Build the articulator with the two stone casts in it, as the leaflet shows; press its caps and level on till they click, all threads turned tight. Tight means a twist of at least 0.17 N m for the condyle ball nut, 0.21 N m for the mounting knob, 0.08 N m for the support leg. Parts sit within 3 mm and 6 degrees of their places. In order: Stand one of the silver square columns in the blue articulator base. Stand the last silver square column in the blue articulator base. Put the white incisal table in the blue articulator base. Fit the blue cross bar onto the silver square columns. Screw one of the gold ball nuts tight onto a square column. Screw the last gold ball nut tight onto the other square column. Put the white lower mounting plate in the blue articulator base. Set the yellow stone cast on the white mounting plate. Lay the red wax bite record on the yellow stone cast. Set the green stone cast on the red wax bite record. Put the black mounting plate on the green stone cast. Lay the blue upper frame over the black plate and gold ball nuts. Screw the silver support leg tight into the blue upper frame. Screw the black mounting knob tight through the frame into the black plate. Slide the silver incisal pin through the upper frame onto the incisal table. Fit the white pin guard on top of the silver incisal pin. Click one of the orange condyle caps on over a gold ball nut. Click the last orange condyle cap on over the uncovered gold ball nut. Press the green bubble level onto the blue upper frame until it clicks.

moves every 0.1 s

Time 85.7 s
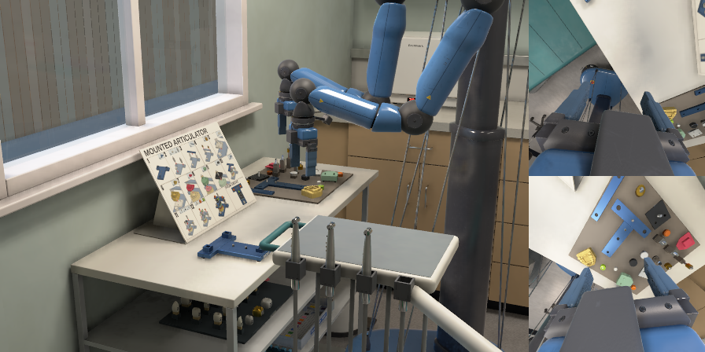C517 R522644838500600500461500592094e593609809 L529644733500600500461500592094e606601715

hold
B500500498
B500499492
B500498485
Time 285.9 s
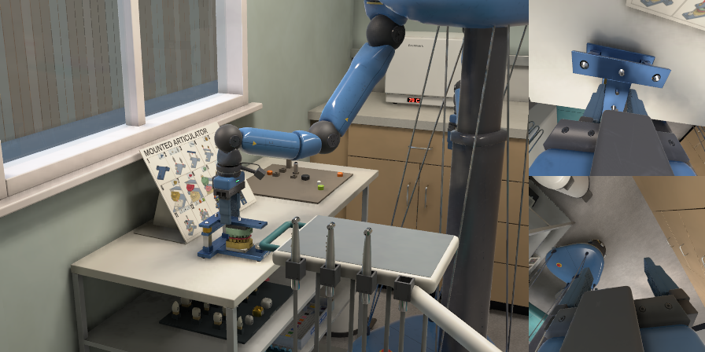C517 R695674913500600500582500557094e681638838 L478669696500600500543500590049e545620738

L500501500
hold
L500495500
L500487500
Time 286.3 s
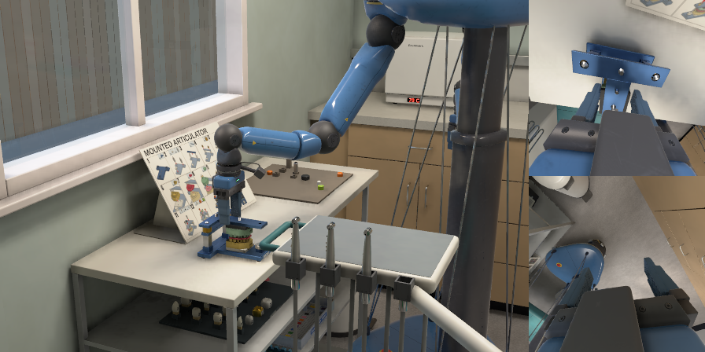C517 R695674913500600500582500557094e681639838 L478667696500600500543500590056e545620738

L502481507500501501500
L506478521500502502500
L509484535500503502476
L512493545500504503500
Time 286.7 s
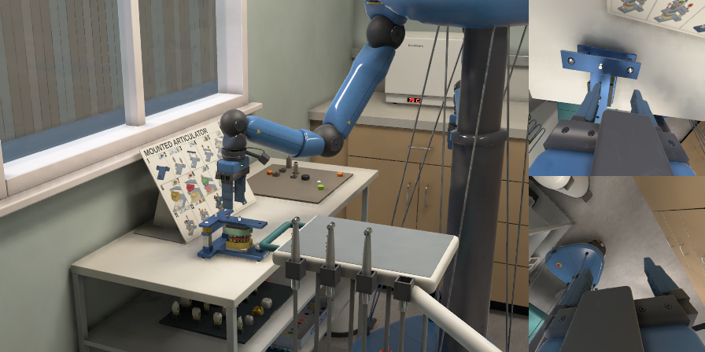C517 R695674913500600500582500557094e681639838 L480660705497600500545501589056e548624743

L514501551500504503500
L514504552500504503500
L514504551500504504500
L514504551501504504500
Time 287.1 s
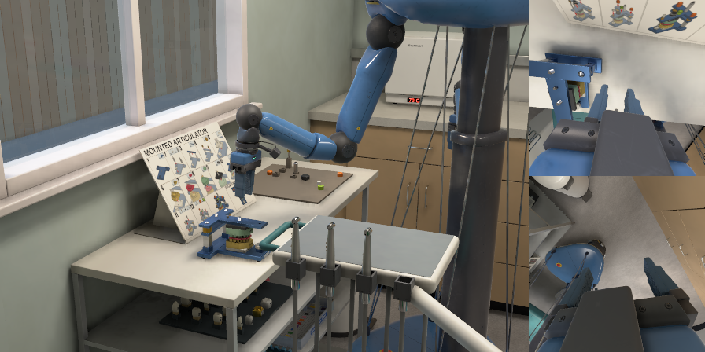C517 R695674913500600500582500557094e681639838 L486661728491600499551505586032e560632755

L514505551501504504500
L514505551501504503500
L514504551501504503500
L513504551501505503500
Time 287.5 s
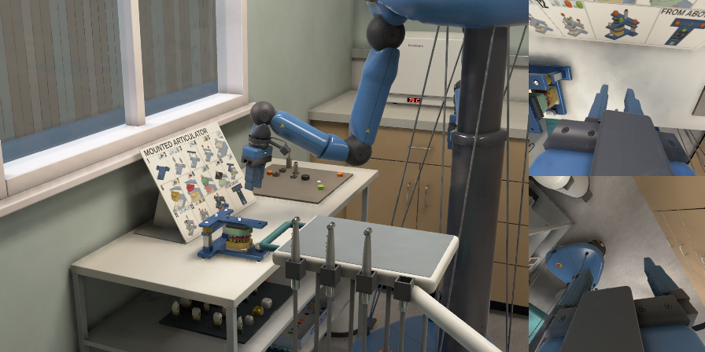C517 R695674913500600500582500557094e681639838 L493663753485599501556508582032e572637764

L514504551501505502500
L514504551501504502500
L514505551501504502500
L515505551502504501500
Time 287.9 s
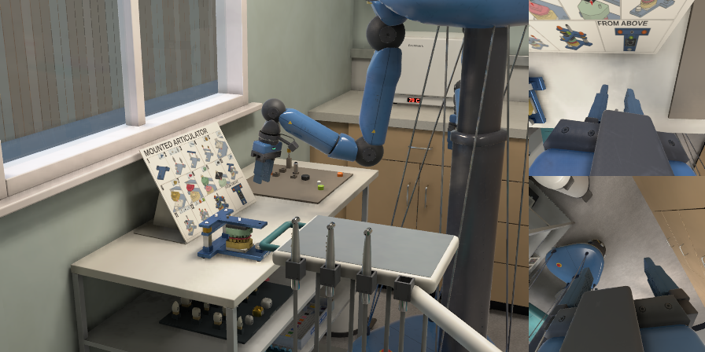C517 R695674913500600500582500557094e681639838 L498664773483598502561509579032e582638769

L514504552502505500500
L514504552501505499500
L514504551501504499500
L515504551501504499500
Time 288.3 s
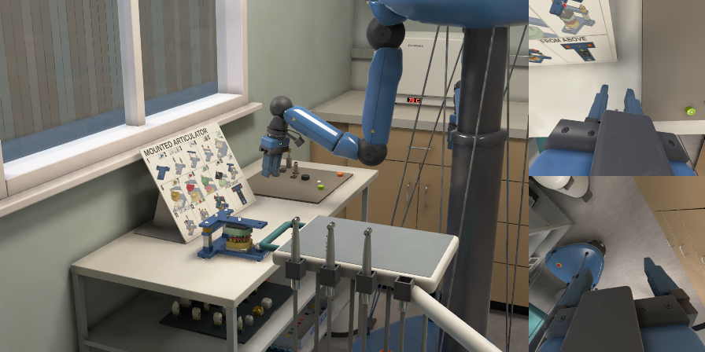C517 R695674913500600500582500557094e681639838 L506666799483598504566508574032e585639770

L515504551501504499500
L515504551501504498500
L515504552500505497500
L515505552500505497500
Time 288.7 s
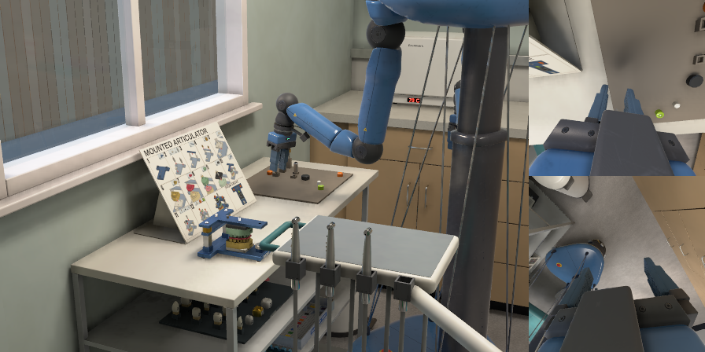C517 R695674913500600500582500557094e681639838 L513668822486599505572506570032e582638774

L514504551500504497500
L515504551499504496500
L515504551499504496500
L515504551499504496500
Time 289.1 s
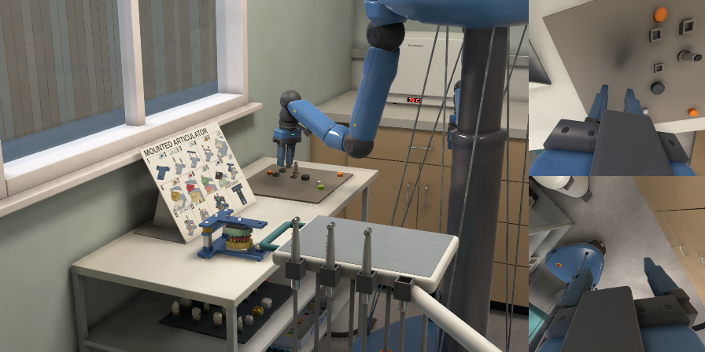C517 R695674913500600500582500557094e681639838 L520670844492600504576504565032e576636784

L515504552499504496500
L515503551499504496500
L515503549499504496500
L514504547499504497500
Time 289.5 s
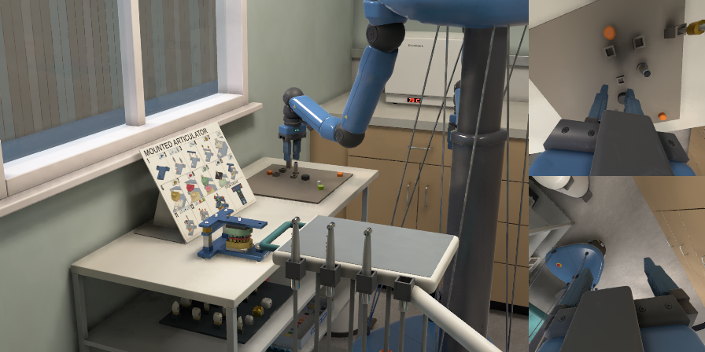C517 R695674913500600500582500557094e681639838 L526672864497600501579501561032e571631799

L512505540499504498500
L509506530499503498500
L505506520
L503505511
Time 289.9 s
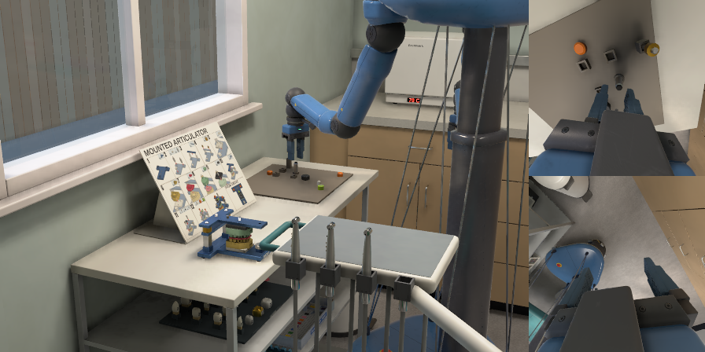C517 R695674913500600500582500557094e681639838 L530675879500600499582500557032e569626809

L501504505501501500500
hold
L500501500
hold
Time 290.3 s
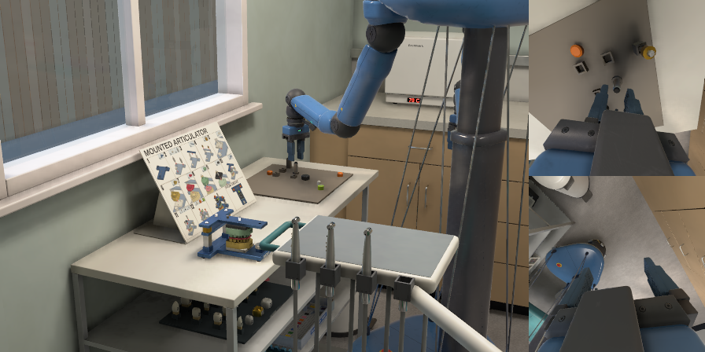C517 R695674913500600500582500557094e681639838 L530676879500600500582500557032e569626810

L500500500
hold
hold
L500504500
L501510500
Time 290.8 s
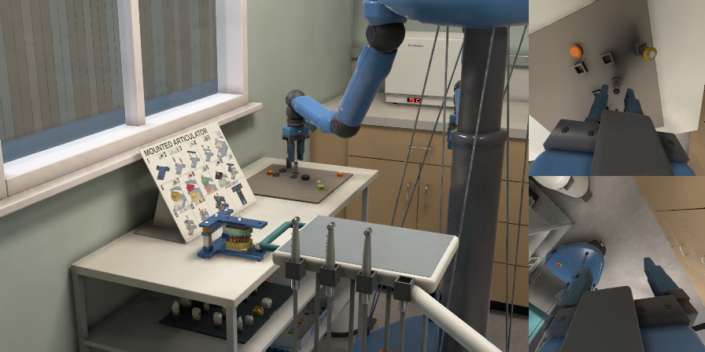C517 R695674913500600500582500557094e681639838 L530677879500600500582500557032e569626810

L501515500
L500516500
L500512499
L500508499
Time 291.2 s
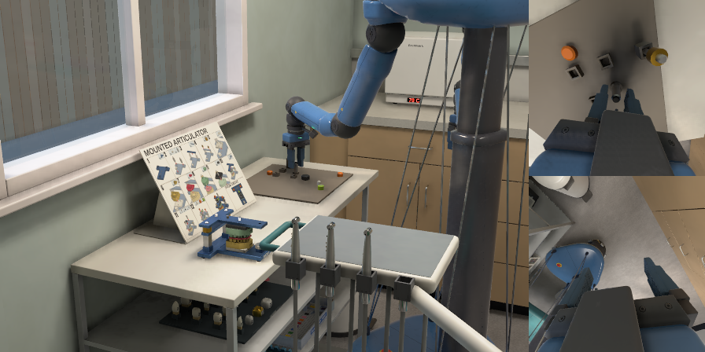C517 R695674913500600500582500557094e681639838 L531683879500600500582500557032e569626809

hold
hold
L500499500500500500468
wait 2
L500500500
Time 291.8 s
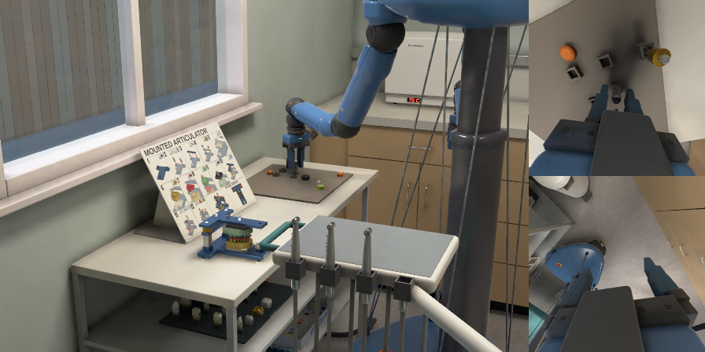C517 R695674913500600500582500557094e681639838 L531684879500600500582500557032e569626809

hold
hold
hold
hold
L500492500
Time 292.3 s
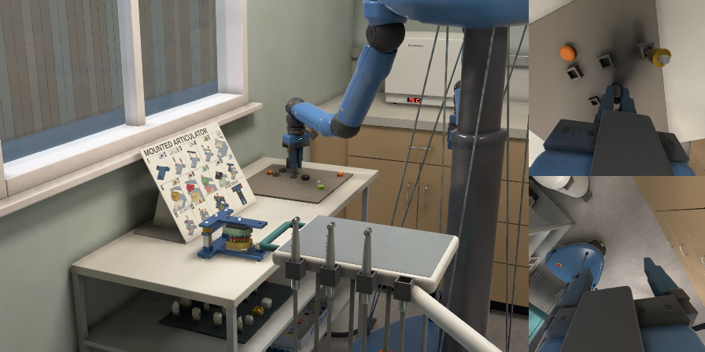C517 R695674913500600500582500557094e681639838 L531684879500600500582500557015e569626809

L499483499500499500500
L497473492501496500500
L493468482502492501500
L488473469504486503500
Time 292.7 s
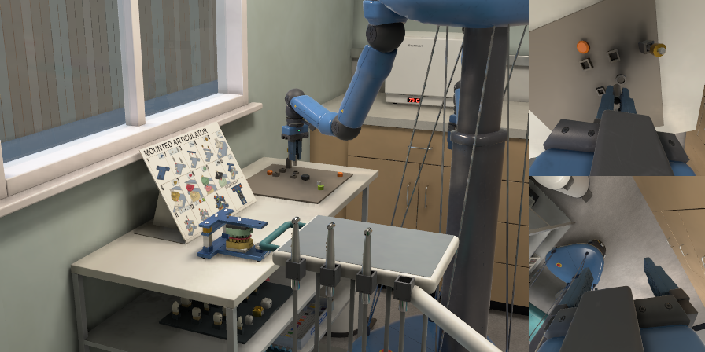C517 R695674913500600500582500557094e681639838 L529675877499600501580500560015e569627806

L484481458505480504500
L482488453505478504500
L482493452505477503500
L482495451505477503500
